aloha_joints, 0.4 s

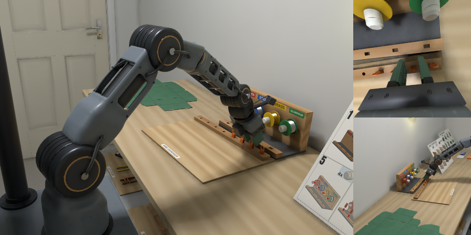R joints -15 39 87 -12 24 -160, 658 139 857, 51 4 -86, 8 -100 0, 30. Torso joints 402. Base. Camera -4 -639 1314, 40 84 -37, 90 -43 2
[-0.255, 0.680, 1.519, -0.216, 0.419, -2.794, 0.32, 0.402, 0.000, 0.000, 0.000]

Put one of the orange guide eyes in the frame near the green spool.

[-0.255, 0.691, 1.523, -0.223, 0.404, -2.787, 0.32, 0.402, 0.000, 0.000, 0.000]
